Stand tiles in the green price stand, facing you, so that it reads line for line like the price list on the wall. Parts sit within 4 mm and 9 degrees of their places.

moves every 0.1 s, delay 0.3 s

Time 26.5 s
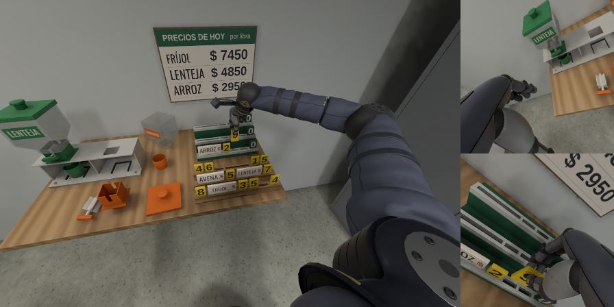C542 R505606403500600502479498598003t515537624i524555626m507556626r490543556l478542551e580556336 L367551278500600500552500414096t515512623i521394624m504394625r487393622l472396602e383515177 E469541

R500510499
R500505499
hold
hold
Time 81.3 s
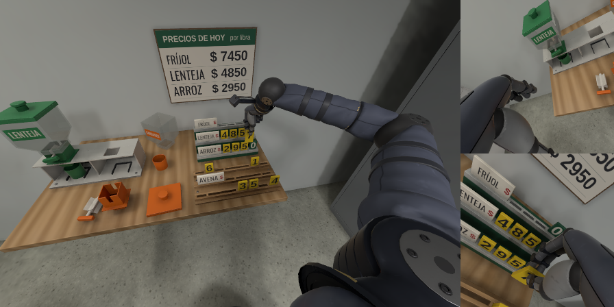C542 R515593395500600500479500598003t515538624i524556625m506556625r490541557l478541551e588556333 L367552278500600500552500414096t515512623i521394624m504394625r487393622l472396602e383516177 E469541

R468485539
R469490538
R471498536502501501500
R477510528
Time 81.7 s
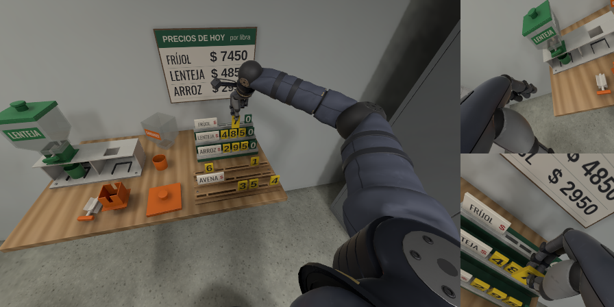C542 R502587412500600501479499598003t515538624i524556625m506556625r490543556l478542551e568553341 L367552278500600500552500414096t515512623i521394624m504394625r487393622l472396602e383516177 E469541

R487521517
R496525508
R500521503501500500500
R501513500
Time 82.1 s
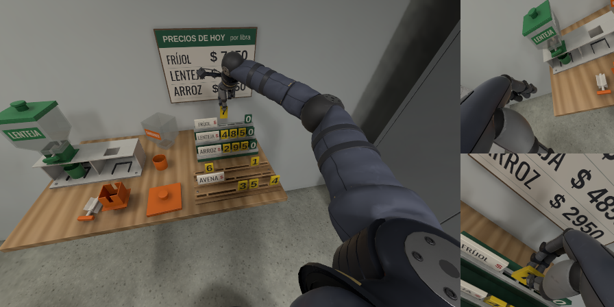C542 R490587425499600502480498598003t515538624i524556625m506556626r490543556l478542551e552553344 L367553278500600500552500414096t515512623i521394624m504394625r487393622l472396602e383516177 E469541

hold
hold
R500500500
hold
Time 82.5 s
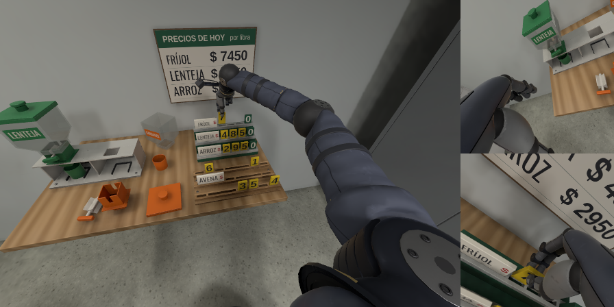C542 R489595426499600502480497598003t515538624i524556625m506556626r490543556l478542551e552556344 L367552278500600500552500414096t515512623i521394624m504394625r487393622l472396602e383516177 E469541

R500501500500500499500
R500502499501499497500
R500503499
R500504499
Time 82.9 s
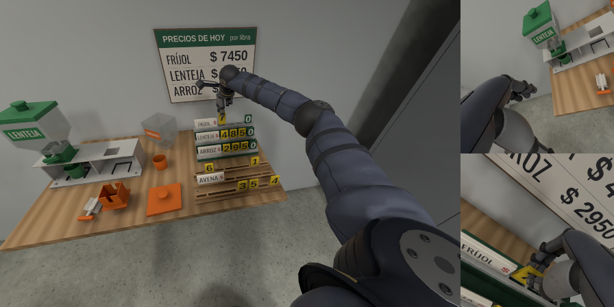C542 R489595426500600503480497598003t515538624i524556625m506556626r490543556l478542551e552556344 L367552278500600500552500414096t515512623i521394624m504394625r487393622l472396602e383516177 E469541

R500505500
R500506501499500500500
R500506501
R500505500499500499500
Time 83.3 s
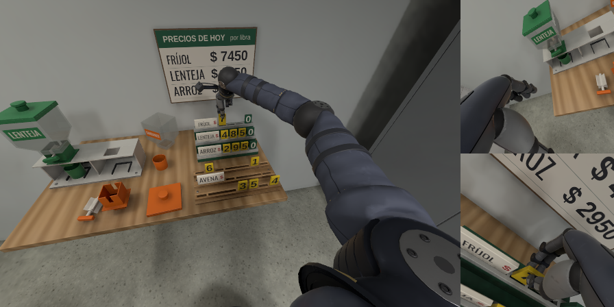C542 R490597426502600503479497598003t515538624i524556625m506556626r490543556l478542551e552556344 L367552278500600500552500414096t515512623i521394624m504394625r487393622l472396602e383516177 E469541

R500505500
R500505500499500500500
R500504500
R500502500
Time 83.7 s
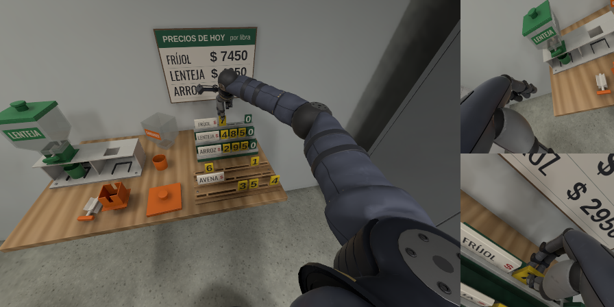C542 R490599426503600502479499598003t515538624i524556625m506556626r490543556l478542551e551557344 L367552278500600500552500414096t515512623i521394624m504394625r487393622l472396602e383516177 E469541

hold
R500500500
hold
Rt501508498i499496499m500496498
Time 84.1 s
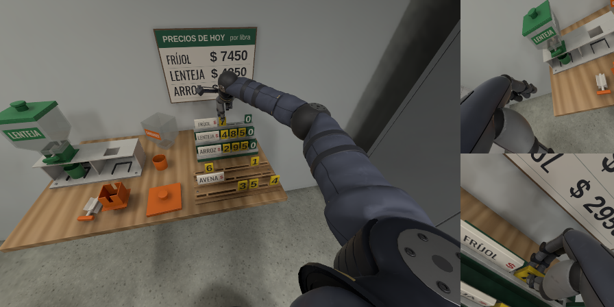C542 R490600426503600501479499598003t515538624i524556625m506556626r490543556l478542551e550558344 L367552278500600500552500414096t515512623i521394624m504394625r487393622l472396602e383516177 E469541

Rt500499500i500499500m500499500
Rt500499500i500501500m500502500
Rt500498500i500503500m500503500
Rt500497500i500504500m500504500
Rt500495500i500505500m500506500r500499502l500499501
Rm500504500r500497503l501497503
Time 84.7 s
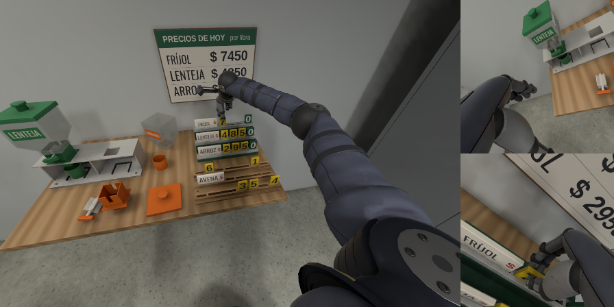C542 R490600426503600501479499598007t515535625i524557626m507557626r490543556l478542551e550558344 L367552278500600500552500414096t515512623i521394624m504394625r487393622l472396602e383516177 E469541

Rt500498500r500498506l500498505
Rr500499504l500499503
Rl500500502
R500495500r500500502l501500502
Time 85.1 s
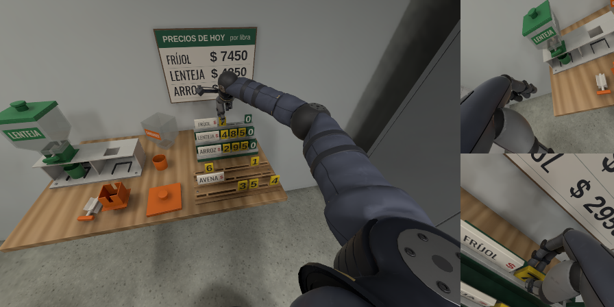C542 R490600426503600501479499598017t515531625i524562626m507563626r490541559l479539553e550558344 L367552278500600500552500414096t515512623i521394624m504394625r487393622l472396602e383516177 E469541

R500486500
R505479493r500500502l500500502
R514478481r500500502l500500502
R523486469r500500502
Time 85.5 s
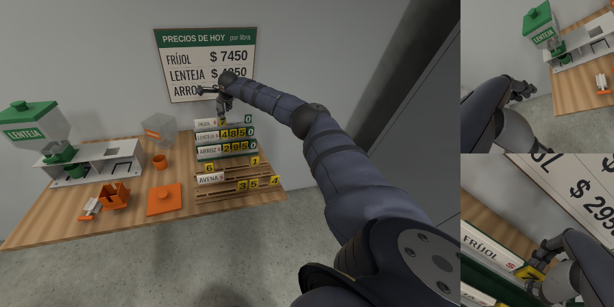C542 R490599426503600501479499598017t515530625i524562626m507563626r490540563l479539557e550557344 L367552278500600500552500414096t515512623i521394624m504394625r487393622l472396602e383516177 E469541

R529499462r500500502
R532510458l500500501
R533514456
R532514456498500501500
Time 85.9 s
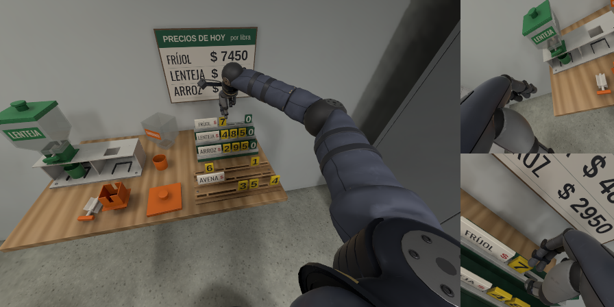C542 R496592417503600502479498598017t515531625i524562626m507563626r490540565l479539559e566555342 L367552278500600500552500414096t515512623i521394624m504394625r487393622l472396602e383516177 E469541

R532514456
R532514456
R532514456
R532514457499500501500
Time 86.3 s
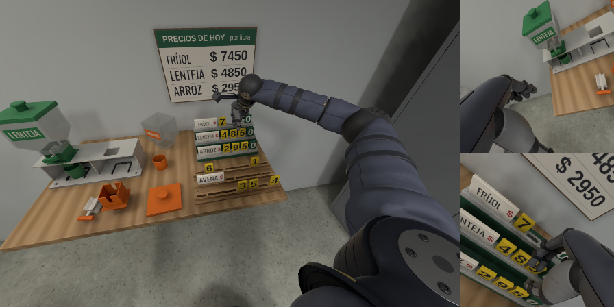C542 R510597399502600502479499598017t515531625i524562626m507563626r490540566l478539560e587558333 L367552278500600500552500414096t515512623i521394624m504394625r487393622l472396602e383516177 E469541

R532514456
R532513456
R532513456
R531516458
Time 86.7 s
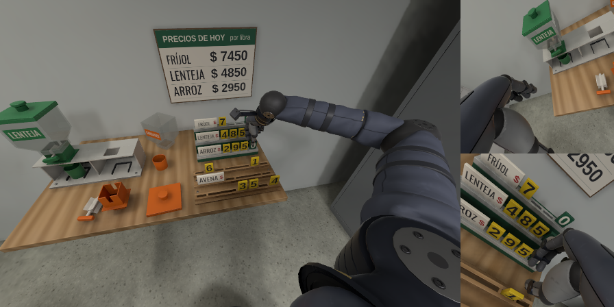C542 R524603380501600502479499598017t515531625i524562626m507563626r490540566l478539560e604558320 L367552278500600500552500414096t515512623i521394624m504394625r487393622l472396602e383516177 E469541

R528521462499500501500
R521526471e518498469
R512530483e508500485
R505528493e502501498
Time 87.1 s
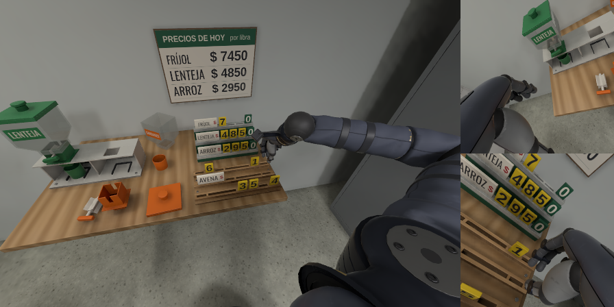C542 R538611361500600501479499598017t515531625i524562626m507563626r490540566l478539560e618556303 L367552278500600500552500414096t515512623i521394624m504394625r487393622l472396602e383516177 E469541

R502521498499500500500e499501502
R501513500
hold
hold
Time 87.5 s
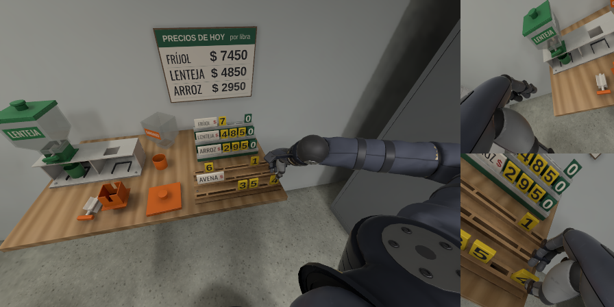C542 R542621356500600500479500598017t515531625i524562626m507563626r490540566l478539560e620556299 L367552278500600500552500414096t515512623i521394624m504394625r487393622l472396602e383515177 E469541

hold
hold
Rt500506500i500494500m500494500
hold
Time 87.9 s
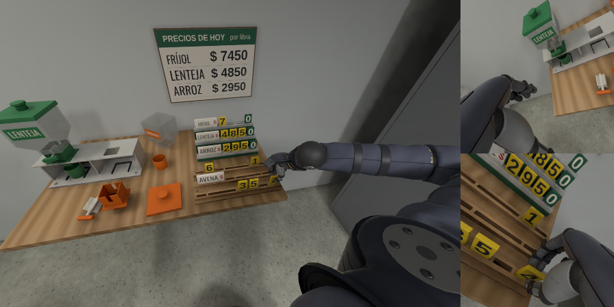C542 R542623356500600500479500598017t515531625i524562626m507563626r490540566l478539560e620556299 L367552278500600500552500414096t515512623i521394624m504394625r487393622l472396602e383515177 E469541

Rt500506500i500494500m500494500
Rt500506500i500494500m500494500
Rt500501500i500497500m500496500
Rt501507497i499497498m499497498r500500499l501500499
Rt502514494i498495497m499495496r500500497l501500497
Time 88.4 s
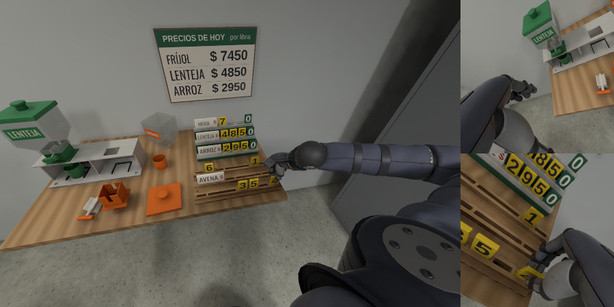C542 R542622356500600500479500598005t515536626i525556626m507556627r490540566l478539560e619556299 L367552278500600500552500414096t515512623i521394624m504394625r487393622l472396602e383515177 E469541

Rt502519493i498493497m499493496
R500495500t502517494r500500497l501500497
R499486500i498492497r500500497l501500497
R499473501t502515495m499492496
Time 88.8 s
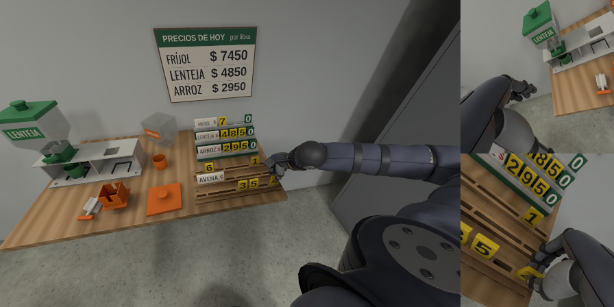C542 R542623356500600500479500598003t515537624i524556625m506556625r490540564l479539557e619556299 L367552278500600500552500414096t515512623i521394624m504394625r487393622l472396602e383515177 E469541

R497459505r500500497l500500498
R492456514
R484462528r499500497l500501498
R478472540
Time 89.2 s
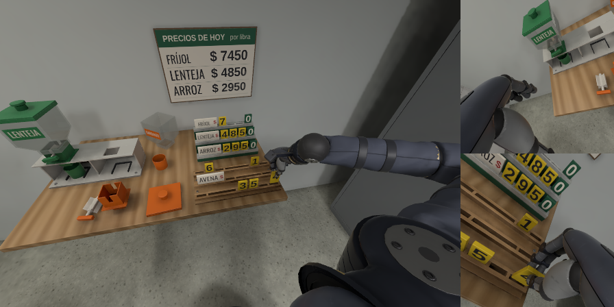C542 R541612357500600500480500598003t515537624i523556625m506555625r491540560l479539554e620556298 L367552278500600500552500414096t515512623i521394624m504394625r487393622l472396602e383515177 E469541

R474480545
R473484547501500500500t501515494r500501499l500501499e469501541
R473485547e467498538
R473484547e466497535
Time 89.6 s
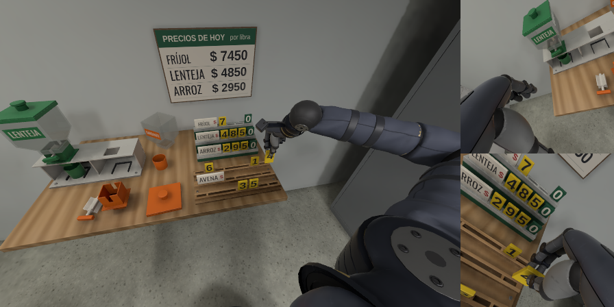C542 R531598374500600500479500598003t515537624i523556625m506555625r490540558l479540552e611557312 L367552278500600500552500414096t515512623i521394624m504394625r487393622l472396602e383515177 E469541

R473485547502501500500r500501499l500501499e463496531 Le501500500
R473486547
R474485547
R474485548r500502499
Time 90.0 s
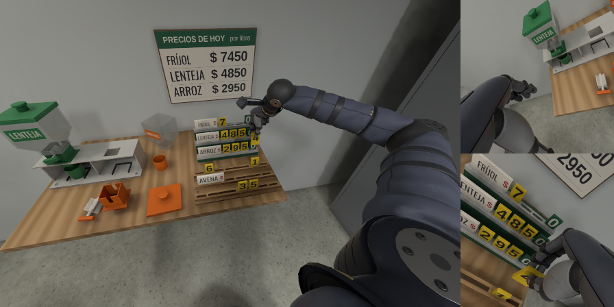C542 R521593392500600500480500598003t514537624i523555625m506555625r490541557l478541551e596556327 L367553278500600500552500414096t515512623i521394624m504394625r487393622l472396602e383516177 E469541

R474485548502500500500
R474488547
R474494546502500500500
R479506538
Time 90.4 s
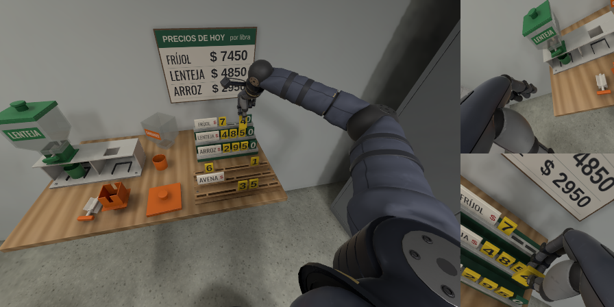C542 R508585414500600501480499598003t514537624i523555625m506555625r490543556l478542551e577554338 L367552278500600500552500415096t515512623i521394624m504394625r487393622l472396602e383515177 E469541

R487520524
R496526512
R501522505
R501513501
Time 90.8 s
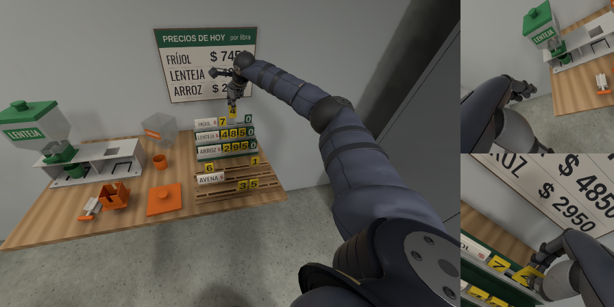C542 R500590428500600501480499598003t514537624i523555625m506555625r490543556l478542551e559554343 L367552278500600500552500414096t515512623i521394624m504394625r487393622l472396602e384515177 E469541

R500506500
R500502500501500500500
R500500500
hold
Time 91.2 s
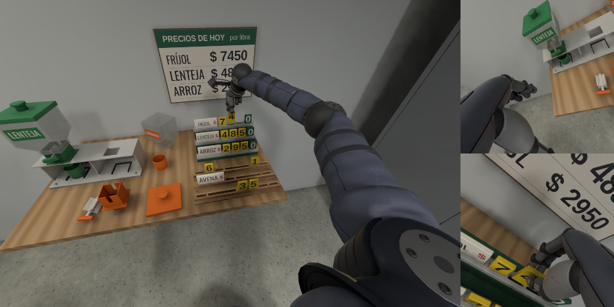C542 R500595428500600502480498598003t514537624i523555625m506555625r490543556l478542551e558556343 L367552278500600500552500414096t515512623i521394624m504394625r487393622l472396602e383515177 E469541

R500500500
R499501500500499501500
R499503500
R500504500
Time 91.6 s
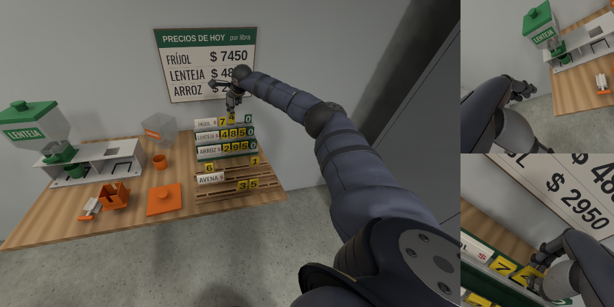C542 R500595428500600503480497598003t514537624i523555625m506555625r490543556l478542551e559557343 L367552278500600500552500414096t515512623i521394624m504394625r487393622l472396602e383515177 E469541

R501505500
R501506500
R500506500
R500506499
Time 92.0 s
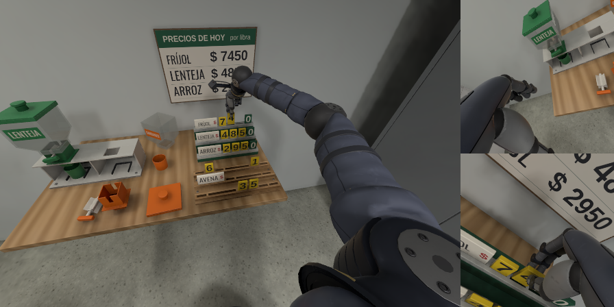C542 R500596428499600503479497598003t514537624i523555625m506555625r490543556l478542551e559557343 L367552278500600500552500414096t515512623i521394624m504394625r487393622l472396602e383515177 E469541

R500505499
R501505500t501515495
R501504500501500501500
hold
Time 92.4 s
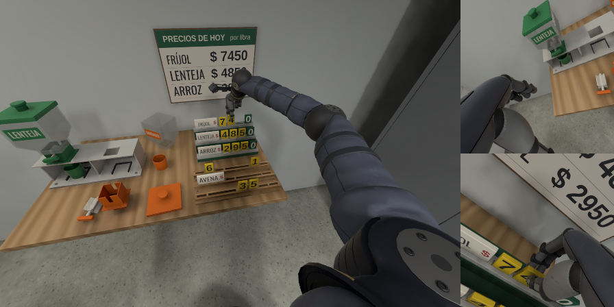C542 R500599428499600503479497598003t514537624i523555625m506555625r490543556l478542551e559559343 L367552278500600500552500414096t515512623i521394624m504394625r487393622l472396602e383515177 E469541

R500500500500500500500
hold
hold
Rt500507498i499496499m500496498
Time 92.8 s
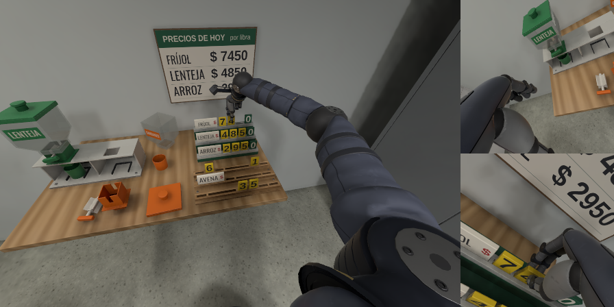C542 R500600428498600503479496598003t514537624i523555625m506555625r490543556l478542551e560559343 L367552278500600500552500414096t515512623i521394624m504394625r487393622l472396602e383515177 E469541

Rt501500500i500499500m500499500
Rt500499500i500502500m500502500
Rt500498500i500503500m500503500
Rt500497500i500504500m500504500
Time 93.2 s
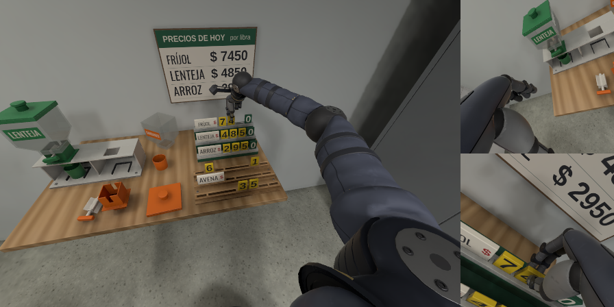C542 R500600428498600503479496598005t514536624i523556626m506556626r490543556l478542551e560559343 L367552278500600500552500414096t515512623i521394624m504394625r487393622l472396602e383515177 E469541

Rt500495500i500505500m500505500r500499502l500499501
Rt501497500r500496503l501498505
Rr500499505l500499504
Rr500499503l501498504
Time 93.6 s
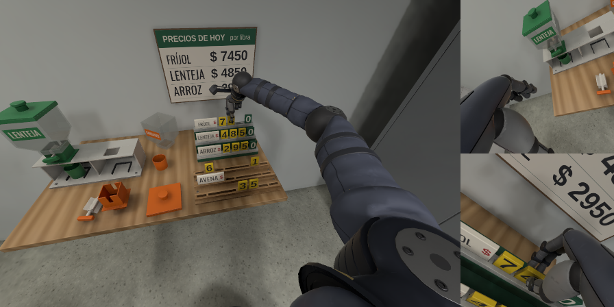C542 R500600428498600503479496598015t514532624i523561626m506561626r490542557l478541551e560559343 L367552278500600500552500414096t515512623i521394624m504394625r487393622l472396602e383515177 E469541

Rr500500506l500499504
R500495499l501500504
R500486499r500500504
R503479491l500500501
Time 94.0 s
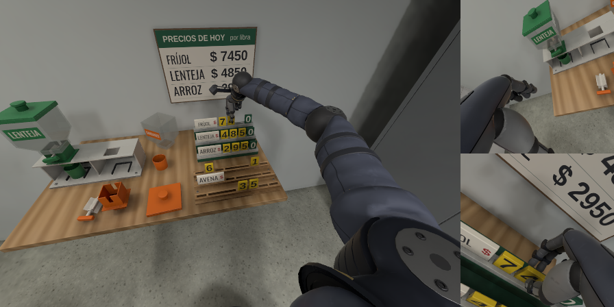C542 R500600428498600503479496598016t515531624i523562626m506562626r490540562l479539557e560559343 L367552278500600500552500414096t515512623i521394624m504394625r487393622l472396602e383515177 E469541

R507479475
R511488461
R514502452
R515512448
